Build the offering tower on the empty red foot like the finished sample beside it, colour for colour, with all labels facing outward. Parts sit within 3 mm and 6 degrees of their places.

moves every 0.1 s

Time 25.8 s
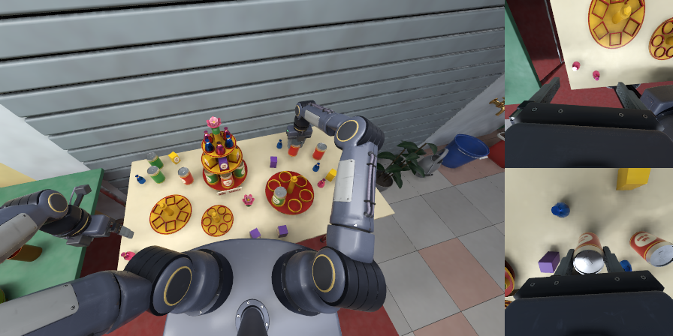C556 R552680399499600500599501511053e569590328 L389650277500600500600500508110e415545219 E500556

R501481499
R500491499
hold
hold
hold
R501495499500502500500
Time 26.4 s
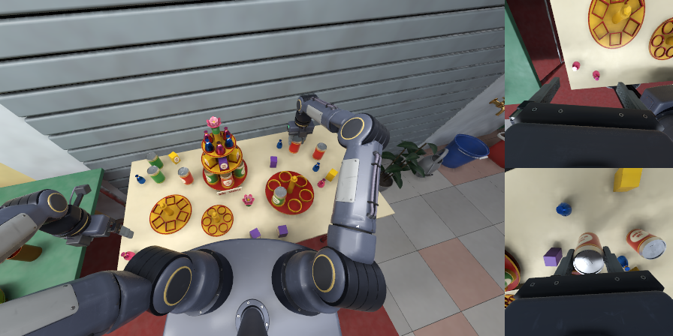C556 R552675398499600500599501511053e569588327 L389650277500600500600500508110e415545219 E500556

R501491498500504500500
R501487494500508500500
R501484490500512499500
R501482486500516499500
R501483481500518500500
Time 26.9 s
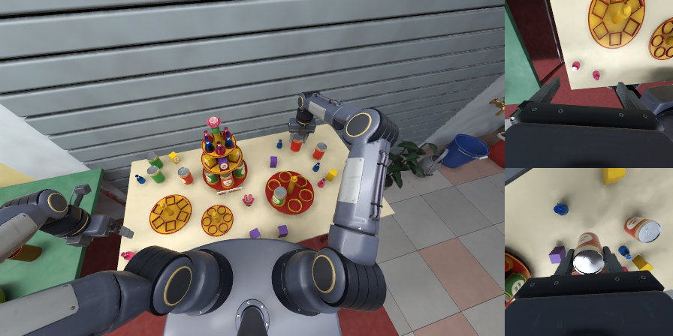C556 R553668395500600500600500493053e570581324 L389650277500600500600500508110e415545219 E500556

R502485478500519500500
R502487477500519500500
R502489476500519500500
R503491476500518500500
R503493474500519500500
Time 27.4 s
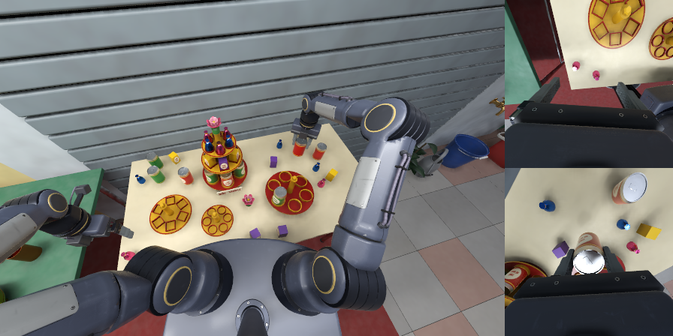C556 R554662383501600500591500458053e572568315 L389650277500600500600500508110e415545219 E500556

R502495474500519500500
R502497474500519500500
R502499474500519501500
R503501474500518501500
R503503475499518500500
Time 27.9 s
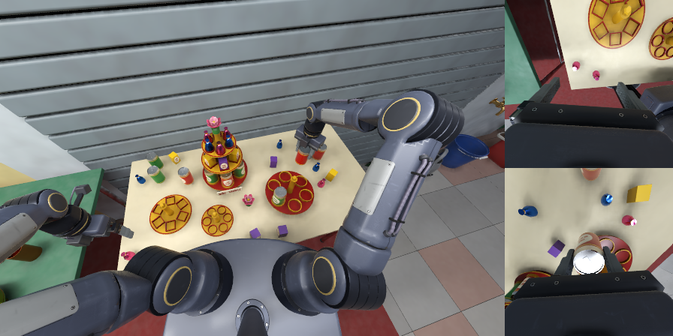C556 R555662370500600500571500429053e573559307 L389650277500600500600500508110e415545219 E500556

R502505475499519500500
R502507475500519500500
R502509476500518500500
R502511478500518500500e500496495
R502514482500518500500
